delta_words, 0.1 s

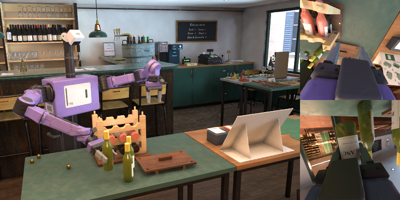R -208 571 1261, 72 38 -58, 63 0 78, 54. L 19 384 1671, 0 100 0, 93 0 36, 61. Base. Camera 1507, 0 22 98, 100 2 0

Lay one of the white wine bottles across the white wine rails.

R up 7 away 1 tipaway 0 close 10 L right 0 B500500500
